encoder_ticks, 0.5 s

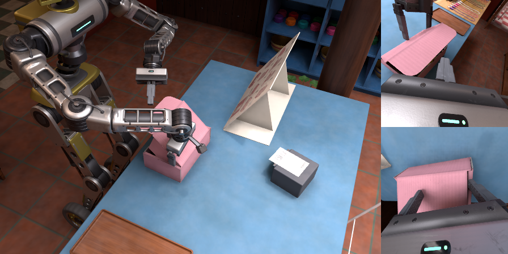R joints 75 20 -80 52 95 -85 31, 548 -108 105, -16 29 -95, -3 -96 -28, 109. L joints 37 41 -58 130 45 -50 11, 374 -17 178, 38 -76 -53, -90 -44 -1, 0. Torso joints 425. Base. Camera 942 -834 1023, -32 64 -70, 89 46 1
2904,2270,1141,2641,3129,1083,2400,109,2463,2509,1384,3529,2557,1483,2173,0,425,0,0,2048

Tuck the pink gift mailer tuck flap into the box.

2889,2267,1141,2629,3133,1093,2381,110,2480,2494,1390,3493,2575,1491,2165,0,424,0,0,2048
